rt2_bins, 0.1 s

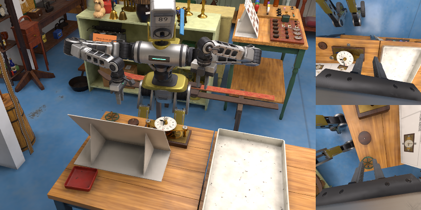R 347 -161 143, 1 1 -100, 100 -9 1, 26. L 330 250 273, 0 0 -100, 26 96 0, 28. Base. Camera 1556 278 1049, -79 -16 -59, -19 98 0

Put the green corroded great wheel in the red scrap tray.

0 124 114 118 128 128 128 196 128 128 128 128 128 128 191 128 128 128
